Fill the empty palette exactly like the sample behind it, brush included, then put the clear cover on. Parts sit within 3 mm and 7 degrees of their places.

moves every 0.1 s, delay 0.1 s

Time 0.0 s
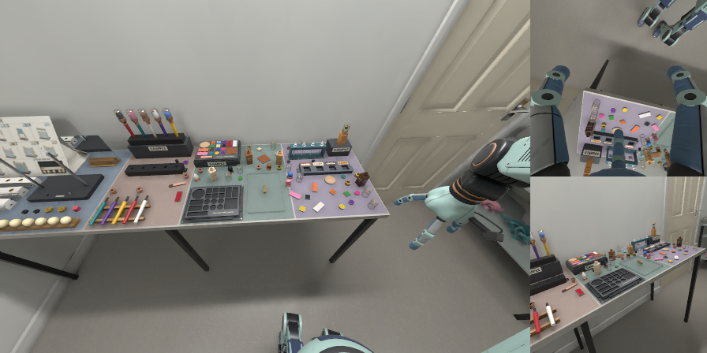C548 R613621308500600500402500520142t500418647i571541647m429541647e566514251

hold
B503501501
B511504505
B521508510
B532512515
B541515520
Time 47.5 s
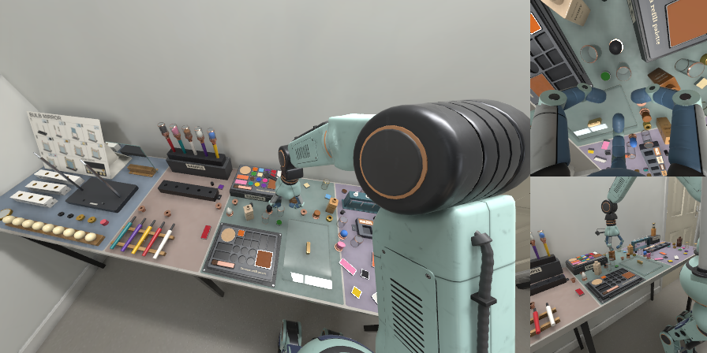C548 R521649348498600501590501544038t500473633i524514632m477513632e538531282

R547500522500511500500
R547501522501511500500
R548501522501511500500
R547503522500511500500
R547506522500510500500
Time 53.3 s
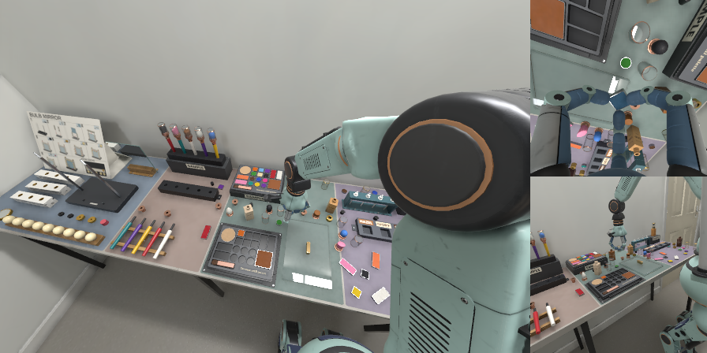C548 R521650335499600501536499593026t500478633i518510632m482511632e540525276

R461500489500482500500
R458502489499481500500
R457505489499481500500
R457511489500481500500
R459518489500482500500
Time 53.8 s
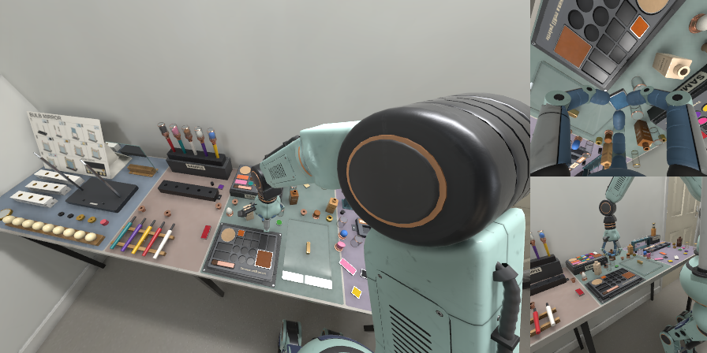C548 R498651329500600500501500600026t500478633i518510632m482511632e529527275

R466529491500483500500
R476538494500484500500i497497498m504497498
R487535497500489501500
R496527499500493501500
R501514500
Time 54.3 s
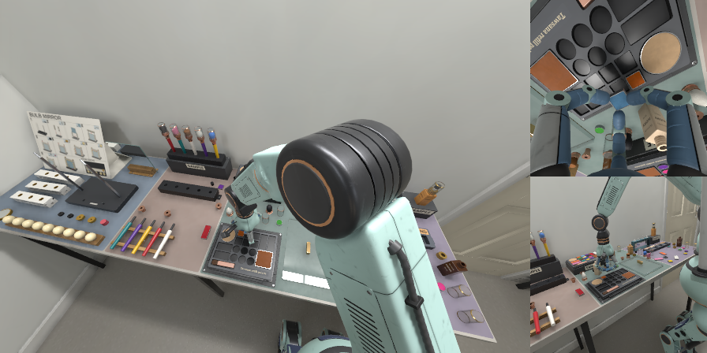C549 R482666325500600500471500596026t500478633i518510632m482511632e517537282

R501504500
hold
hold
R501503501500502500500
R502506501500503500500
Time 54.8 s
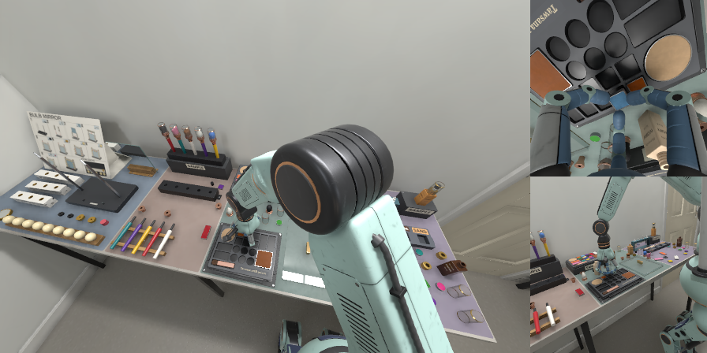C548 R482670325500600500469500595026t500478633i518510632m482511633e516539284

R501507501
R501507500500501500500
hold
R500502500
Rt500503498i497499498m502498499
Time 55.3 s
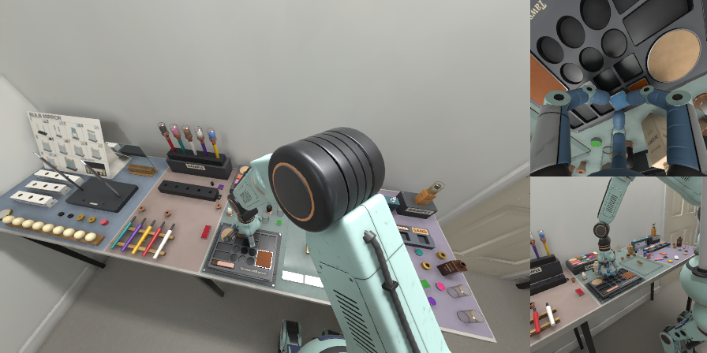C548 R483673325500600500472500596026t500478633i518510632m483511632e515541285

hold
Rt500502499i498499499m501498499
Rt500501500i499499500m501499500
Rt500499500i501500500m499501500
Rt500496500i503502500m497502500
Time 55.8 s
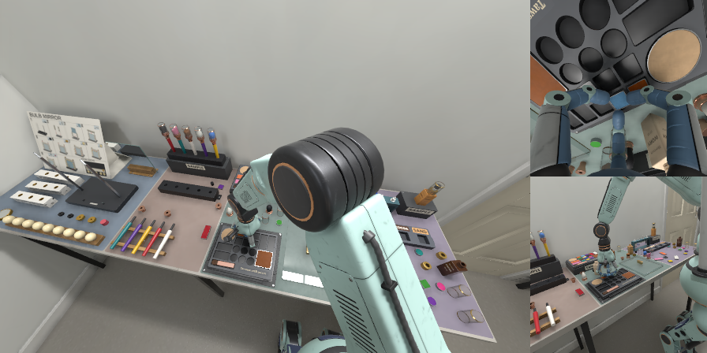C548 R483674325500600500472500596026t500478633i518510633m482510633e515541285

Rt500494500i505503500m495503500
Ri505503500m495503500
Rt500498500
hold
Ri501501500m499500500
hold
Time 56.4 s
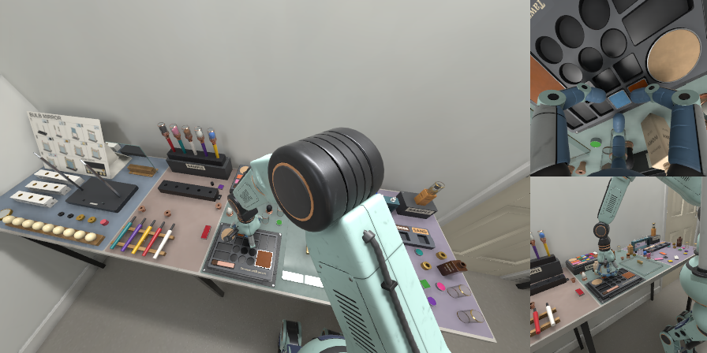C548 R483674325500600500472500596039t500472633i524513632m476514633e515541285

R500499500
hold
R500498500
R500490500
R501481501500501500500
R504470506500504499500
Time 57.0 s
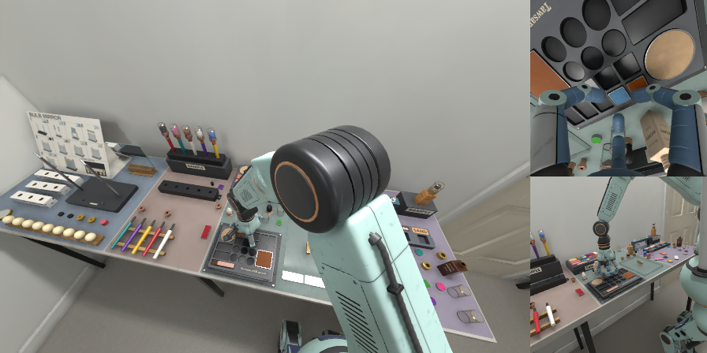C549 R483670325500600500472500596039t500472633i524514633m476514633e516540284

R508464513500506499500
R515467524500508499500
R521476534500509499500
R524485541500510498500
R526493543501511498500
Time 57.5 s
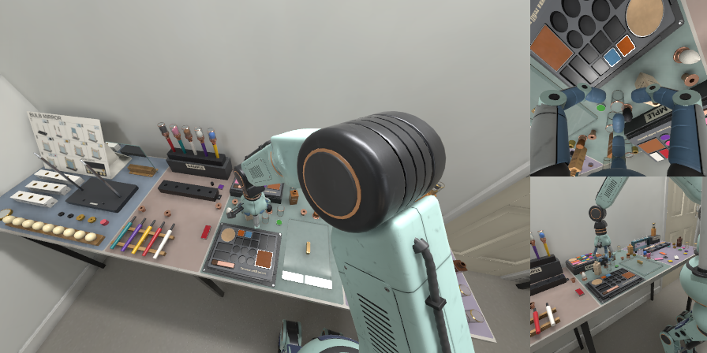C548 R491654338502600500486500599039t500472633i524514633m476514633e523534281

R527498542501511498500
R528499541501512498500
R531501540501512498500
R534501539502512498500
R535500536502512497500
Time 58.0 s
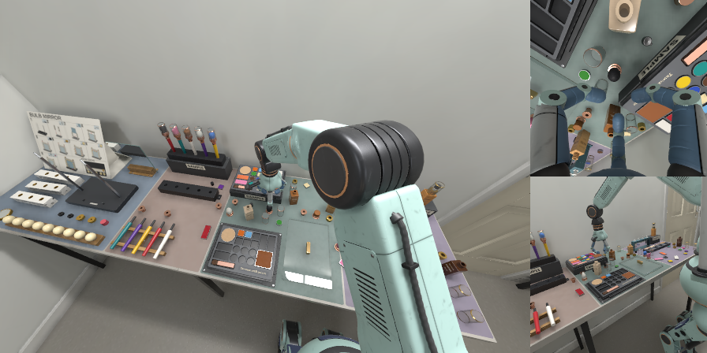C548 R507653360505600500508499600039t500472633i524514633m476514633e529542291

R537500533502513497500
R539501530502512498500
R541500529502512498500
R542501527502512498500
R543503525502511498500
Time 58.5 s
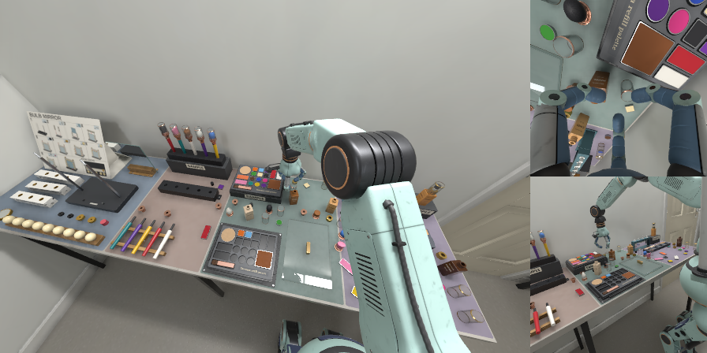C548 R529653377509600501531496595039t500472633i524514633m476514633e537551300

R544507524502510498500
R541512523502510499500
R533523519501509499500
R525531514501507498500
R513530507502505498500
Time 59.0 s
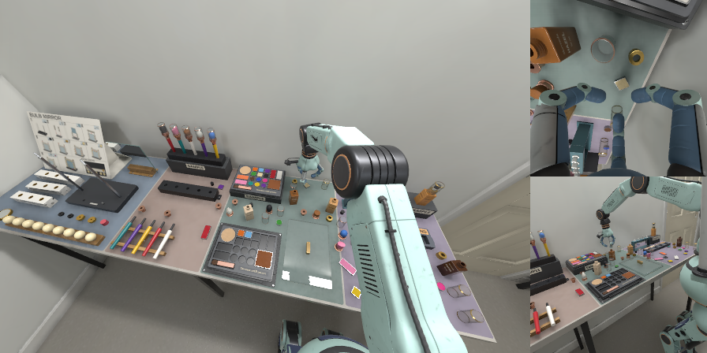C548 R551661389512599501548493587039t500472633i524514633m476514633e547563307

R504522502502503499500
R500512500
hold
R500500500500500500500
hold
R500501500t500501500i499500500m501499500
R500509500m501500500
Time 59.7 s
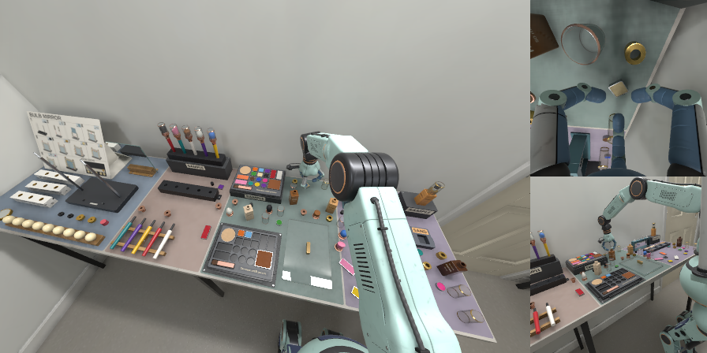C548 R553669390513599502552491585039t500472633i524514633m476514633e548570310

R500518499500499500500
R500520499
R500516500
R500508500
hold
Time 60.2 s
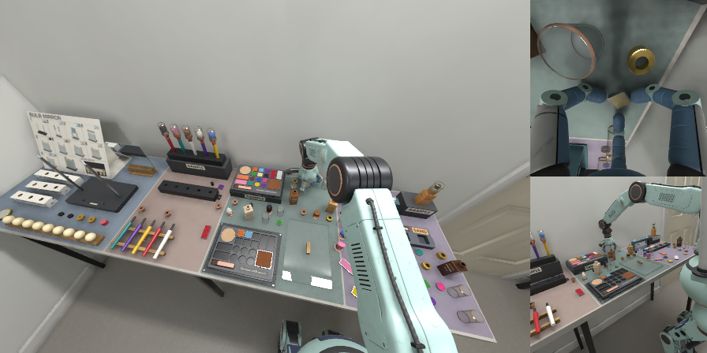C549 R553677390513599502551492586038t500473633i523514632m477514633e548574311

hold
Rt500506500i495497500m504497500
Rt500510500i491495500
Rt500506500i496497500m504497500
Ri496497500m505497500
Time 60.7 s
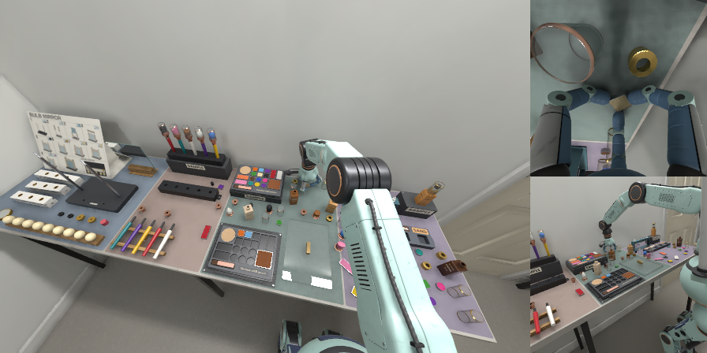C548 R553677389513599502551491586028t500479633i518511633m480512633e548575311

R500501500t500499498i498498498m503498498
Rt500501497i495497497m505497497
hold
Ri496499498m504498498
R500499500
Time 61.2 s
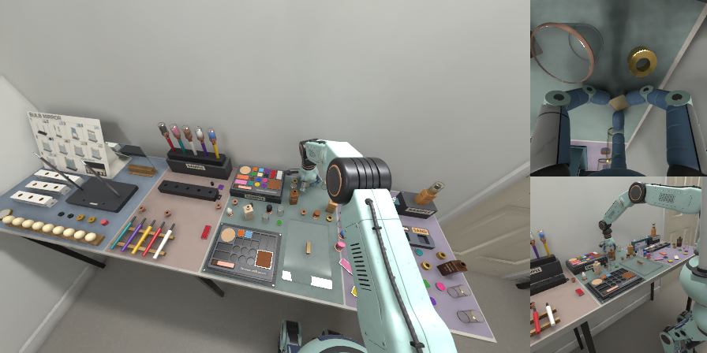C548 R553677390513599502551491586027t500478632i518510632m481511633e548575312

R500492500
R499482500500501500500
R497470497500503501500m504497497
R494460494500505501500
R487460485500506501500
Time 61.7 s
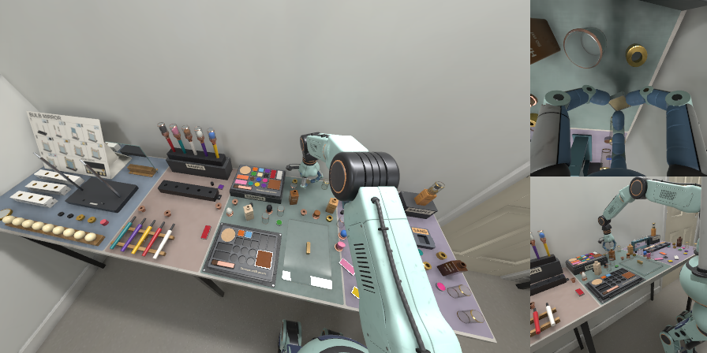C549 R552667389512599502554492584027t500478632i517510632m481511633e548569310

R479463477500507501500
R471471471501508502500
R468480467500508502500
R466487465500508502500t500502499i498498499
R465491464500509502500t500503499
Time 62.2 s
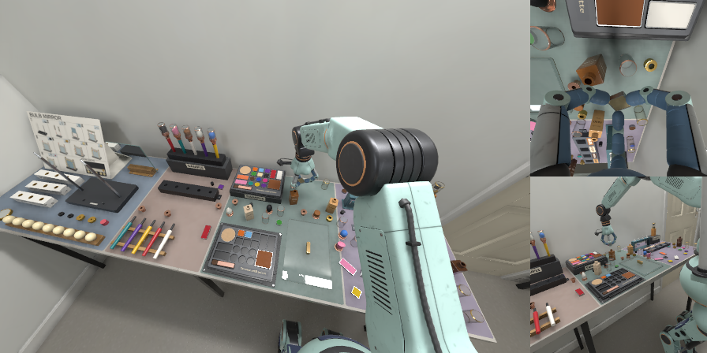C548 R538652374510599502565492576027t500478632i517510632m481511633e543549299

R465495463500509502500t500502499m503497497
R466498464499509502500
R465499464499510502500t500503499m504497498
R465500464500510502500m504497498
R464500463500510502500
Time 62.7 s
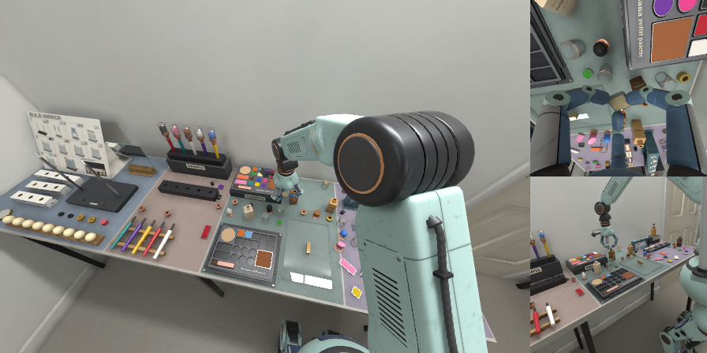C549 R518650354507600501578494563027t500478632i518509632m480510632e536537288

R465500464500509502500
R466501464500509502500
R466502463499509502500
R465505463499509502500
R465508464499509502500
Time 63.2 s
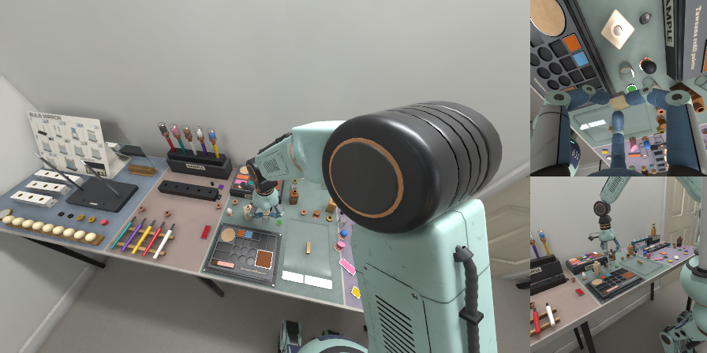C548 R498651334504600501588496548027t500478633i518509632m480510632e529530279

R466513466499508502500
R468519468500507502500
R475528474500507502500
R483534481499506502500
R492532491499504501500
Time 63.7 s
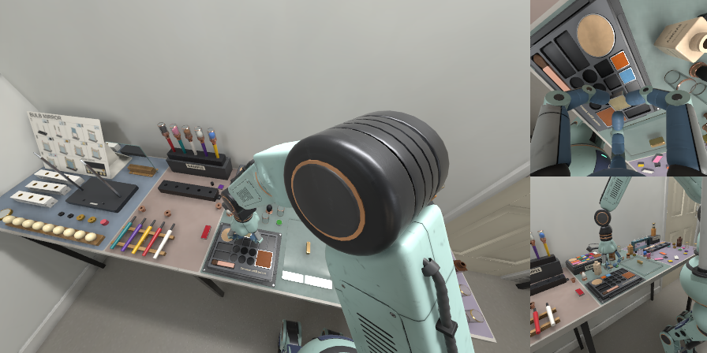C548 R482662318501600500594499534027t500478633i518509632m480510632e519531276

R498524498500503501500
R500513500
hold
hold
hold
R500503500
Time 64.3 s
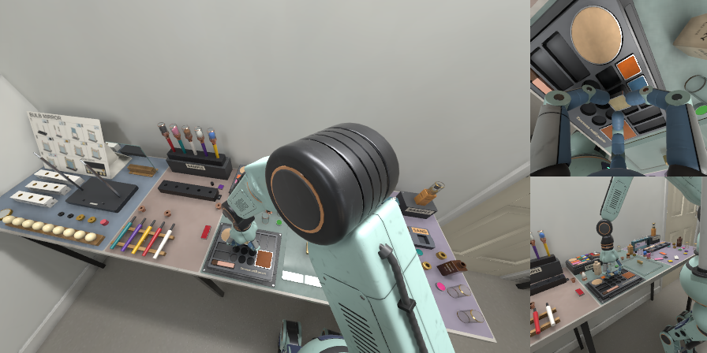C548 R480670317500600500595500531027t500478633i518509632m480510632e515537280

R500506501500499500500
R500507501
R499507500
hold
R500502500
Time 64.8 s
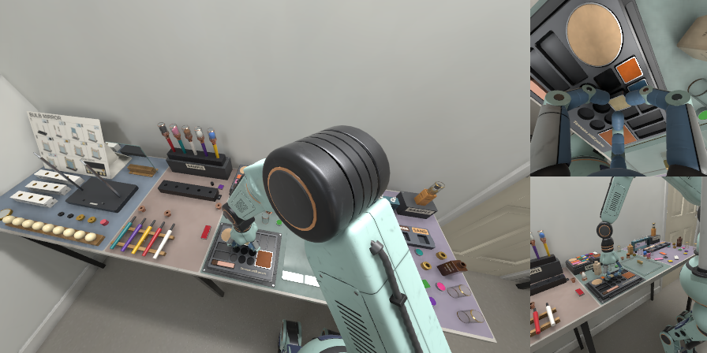C548 R480673317500600500595500532027t500478633i518509632m480510632e514538282

hold
hold
Ri499499500m503497498
R500499500t500501499m501499499
Rt500499500i501501500m499501500
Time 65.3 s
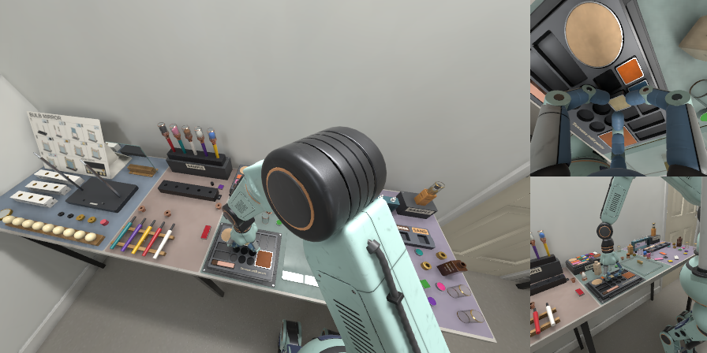C548 R480674317500600500595500532027t500478633i518509632m480510632e513539282

Rt500496500i503502500m497502500
Rt500494501i505503500m495503500
Rt500496500i505503500m497502500
Rm498502500
Ri502502500
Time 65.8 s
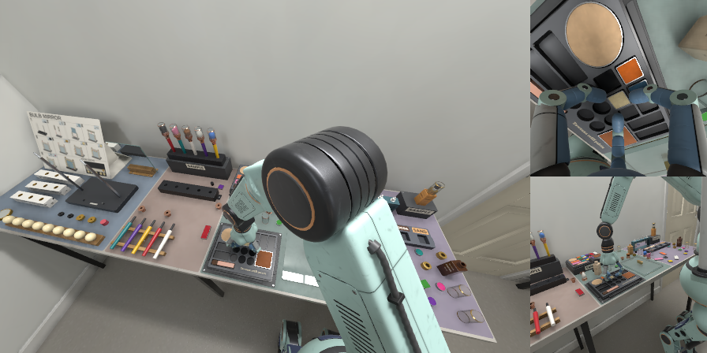C548 R480673317500600500595500532037t500473633i523512632m476513633e513539282

hold
hold
R500498500
R500490500
R502480501500499500500
R510470505500498500500
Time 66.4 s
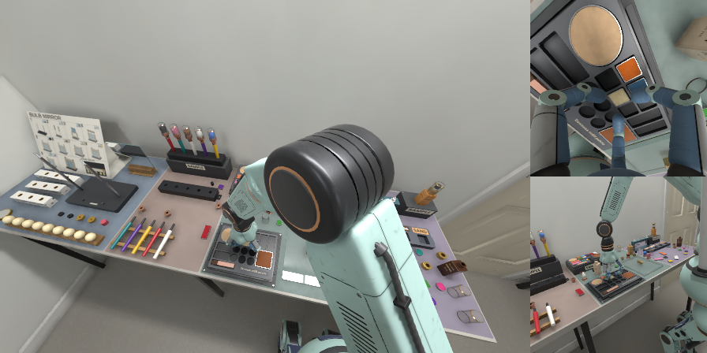C549 R480670317500600500595500532039t500472633i524514632m476514633e514537281

R519465511500497500500
R530470517500495499500
R539479522500494499500
R543487524500494499500
R545491525500494499500
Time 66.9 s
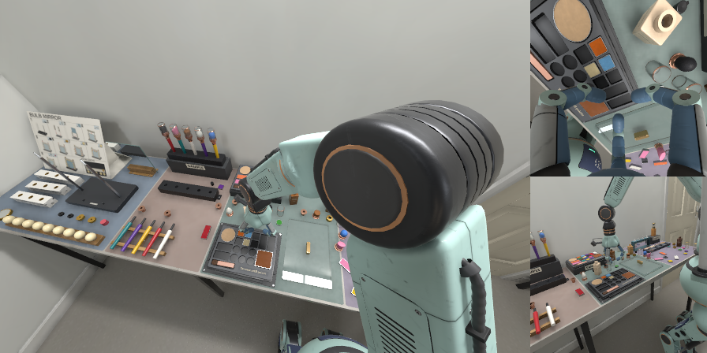C548 R495655325500600501592500540039t500472633i524514632m476514633e526529276

R545495525500494499500
R545498526500493499500
R545499526500493499500
R546500526500493499500
R545500526501493499500
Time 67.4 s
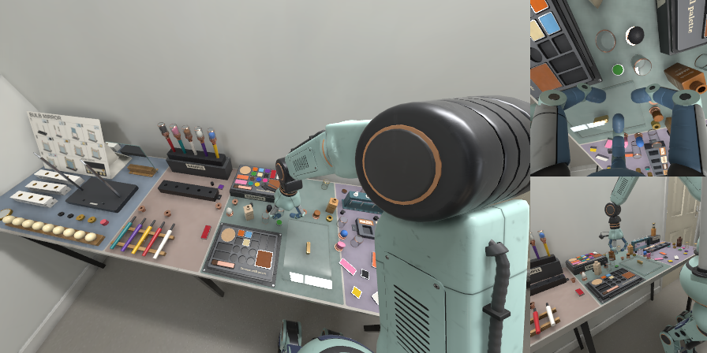C548 R521653339501600500586499551039t500472633i524514632m476514633e538529280

R545500526501492499500
R545500525500492499500
R545500525500493499500
R546500526500493499500
R546501526501493499500
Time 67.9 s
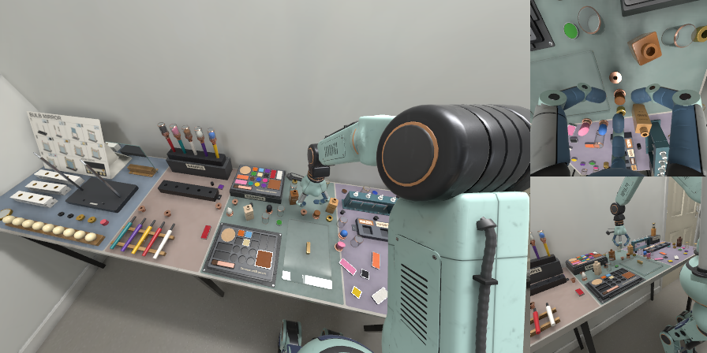C548 R547653352502600500577499563039t500472633i524514632m476514633e548533286

R545501525501493499500
R545500526500493499500
R545500526500493499500
R546501526501493499500
R546503526501494499500
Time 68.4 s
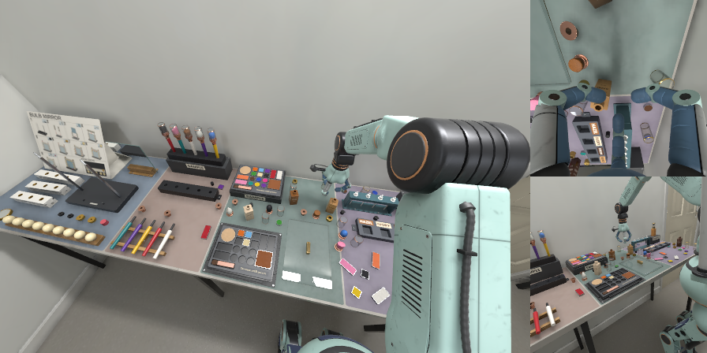C548 R572653366502600501568498573039t500472633i524514632m476514633e559542293

R544504525500495499500
R544506524500495499500
R540508522501495499500
R527512516501497499500
R515513509500498499500
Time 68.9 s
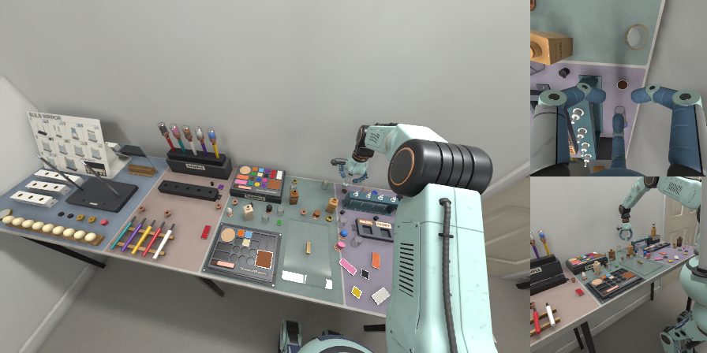C549 R595657379503600501561497579039t500472633i524514632m476514633e571557301

R506509504
hold
R500500500
hold
R500501500t500506500i496498500m504498500
R500508499
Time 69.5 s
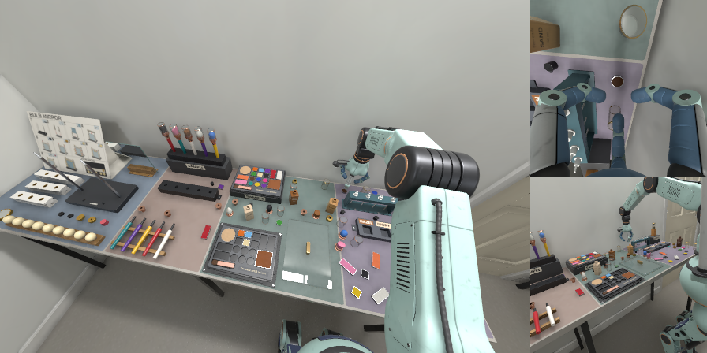C548 R598660380504600501560497580039t500472633i524514632m476514633e573562304

R501517499i496498500m504498500
R501521499t500500499i498499499m502499499
R500521499t500502499i496498498m504498498
R500521499t500499500i499499500m501499500
R500521499t500501499i497498499m504498499
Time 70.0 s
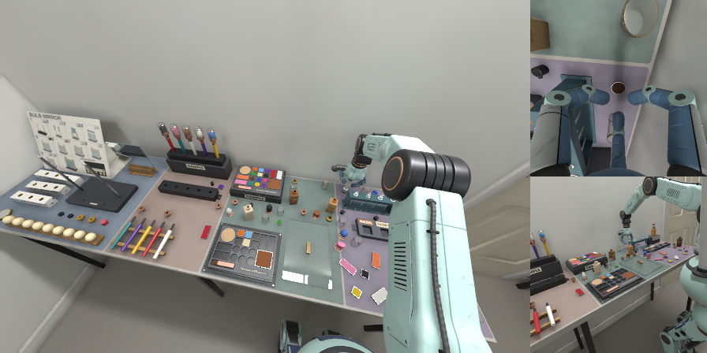C549 R598668380504600501560497580028t500478632i519511632m481511632e574566305

R500518500t500499500i500500501m500500501
R500517500t500500501i501501501
R500510500
hold
R500500500
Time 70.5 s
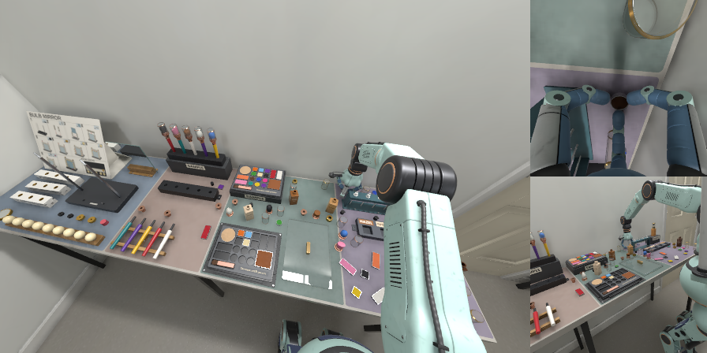C549 R598677380504600501560497580027t500478633i518511632m482510632e574572307

hold
Rt500505500i496498500m504498500
hold
Rt500505500i496497500m504498500
Rt500500499i499499499m501500499
Rt500502498i497498498m503498498
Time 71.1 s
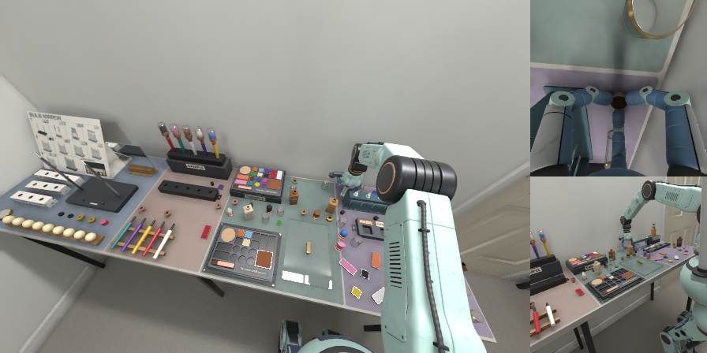C548 R598677380504600501560497580021t500482633i517510633m484509633e574572307

Ri495497497m505497497
Rt500503499
hold
R500499500
R500491500
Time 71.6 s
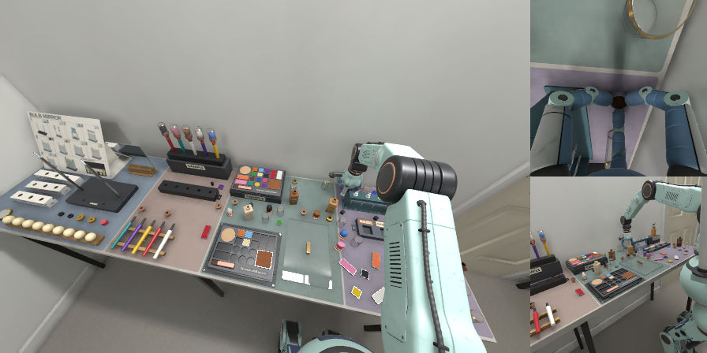C548 R598677380504600501560497580020t500482632i516509632m485509632e574572307

R499480500
R493467496
R484460491
R472463485500499500500
R462472479
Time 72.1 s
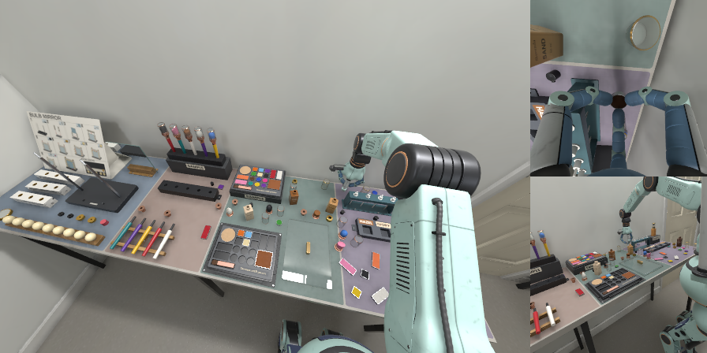C548 R593662377504600502559496580020t500482633i516509633m485509632e572561303

R457480475
R453487473499499501500
R453493474
R453496474499499501500
R453499473
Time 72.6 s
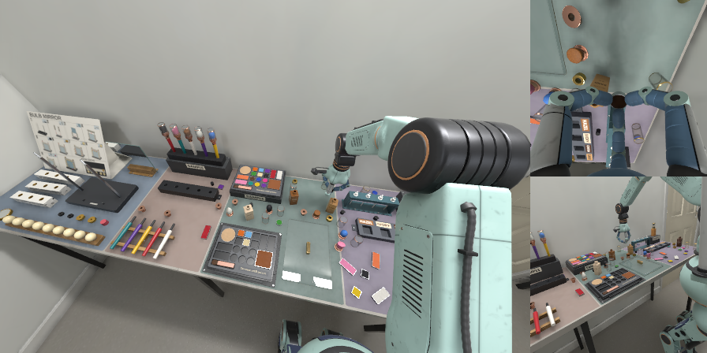C548 R568654364504600502558497581020t500482633i516509633m485509632e559542293

R452500472499499501500
R452500473
R453500474499499501500
R452500473
R451499473500499501500
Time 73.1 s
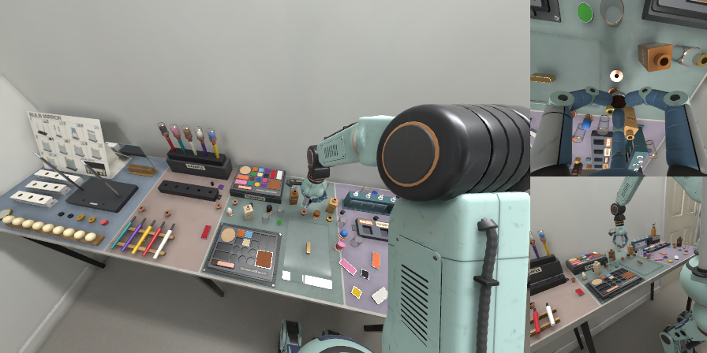C548 R542654349503600501557498582020t500482633i516509633m485509632e548533286

R452500473500499501500
R453500473499499501500
R453500473499499501500
R452500473499499501500
R452500473499499501500
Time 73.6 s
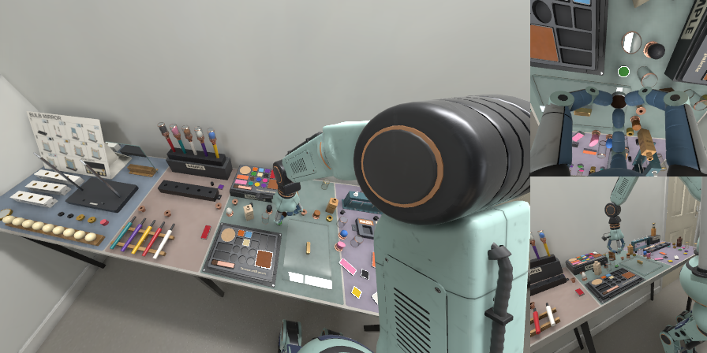C549 R514653334502600501555498583020t500482633i516509633m485509632e537528279

R453501474
R452502473500499501500
R453504473
R453508473499499501500
R455512475499499501500
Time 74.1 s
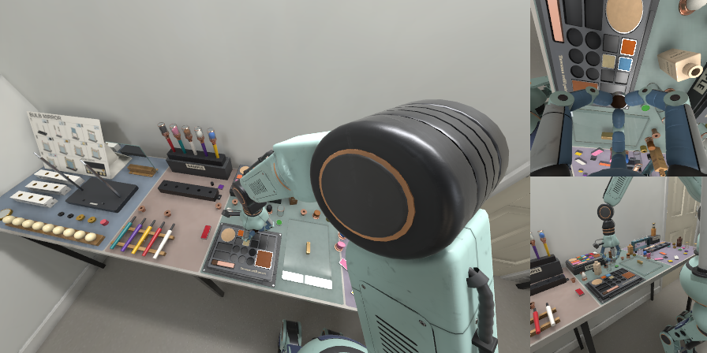C548 R488655320502600501554498584020t500482633i516509633m485509632e524528274

R459521477
R467529482500499501500
R481529490
R494524496
R500514499
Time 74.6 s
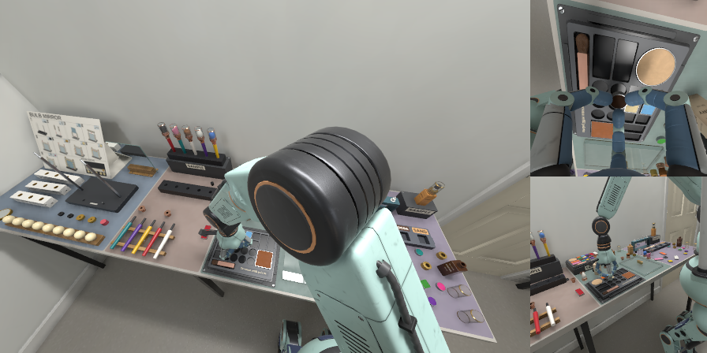C548 R471668311501600500553499585020t500482633i516509633m485509632e510535276

R501505500500500501500
hold
hold
R501503501
R502507501
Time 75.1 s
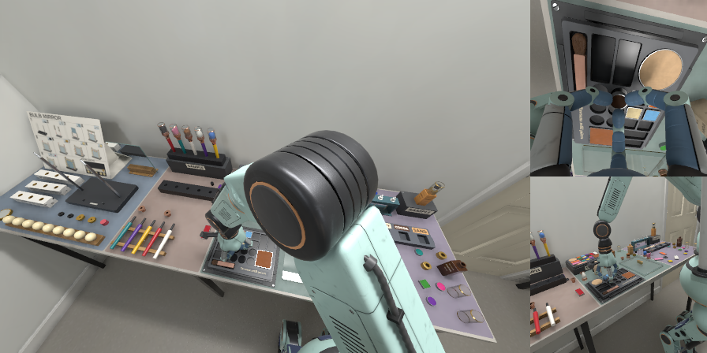C548 R471670311500600500553500585020t500482633i516509633m485509632e509537277

R501509501
R500508500
R500505500t500503497i496497497m503497498
hold
hold
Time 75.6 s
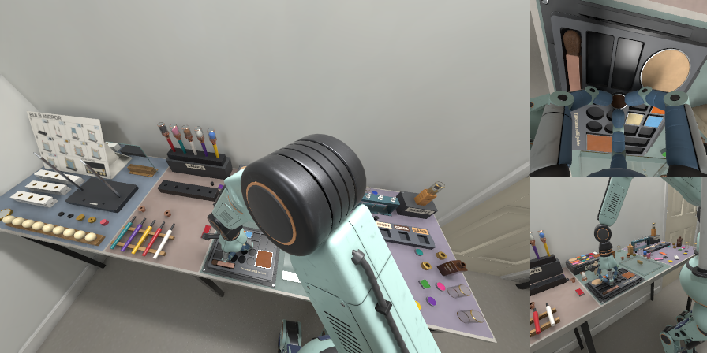C548 R471674311500600500552500585020t500481633i516509632m485508632e508540279

hold
Rt500502499i498499499m502499499
Rt500500501i500500501m501500500
Rt500498500i502501500m498501500
Rt500495500i504502500m496502500
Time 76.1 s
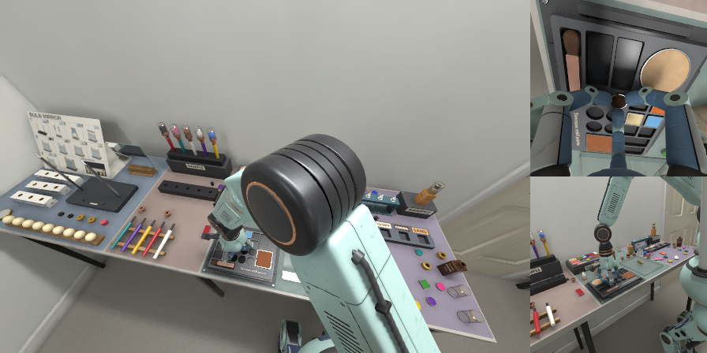C548 R471674311500600500552500585020t500481633i516509633m485508632e508540279

Rt500494500i505503500m494504500
Rt500496500
hold
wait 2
R500499500
R500494500
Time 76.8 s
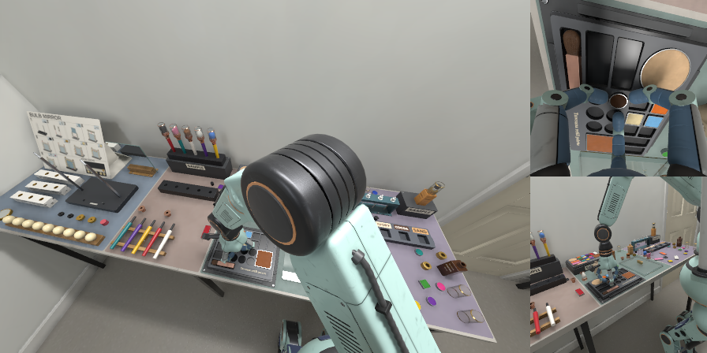C548 R471674311500600500552500585033t500475633i521512633m479512632e508540279

R500485500
R502473501
R507462502500499500500
R516458506500498500500
R527461512500498500500
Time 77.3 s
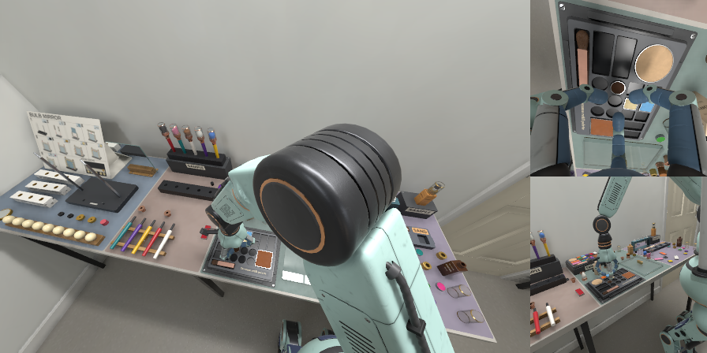C548 R472663311500600501552500585033t500475633i521512633m479512632e513533274

R536469516500498499500
R541478518500497499500
R544485519
R547491519500498499500
R548495520500497499500
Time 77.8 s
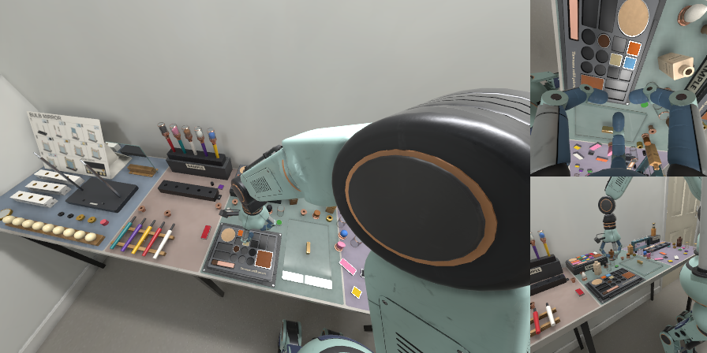C548 R492647319500600501548499588033t500475633i521512633m479512632e528523269

R548498521500497499500
R548500521500497499500
R547500521501497499500
R548500520501497499500
R547500520500497499500
